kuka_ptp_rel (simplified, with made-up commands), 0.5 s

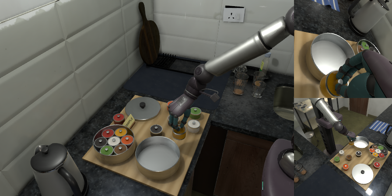R joints 62 41 46 108 15 36 -92, 483 -84 143, 0 0 -100, 58 82 0, 5, tips 15 37 124, 23 59 125, 6 57 125, -9 41 58, -21 40 52. Torso joints 741. Base. Camera 267 593 834, 37 -70 -61, -90 -44 -5

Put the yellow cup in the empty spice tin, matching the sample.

PTP_REL {A1 -9.64, A2 3.74, A3 -2.72, A4 -5.19, A5 -1.53, A6 -2.93, A7 5.54}
GRIP(0.0)
SET_ring({ring_x -0.9, ring_y 0.7, ring_z -0.7})
SET_little({little_x -0.5, little_y 1.7, little_z -1.4})
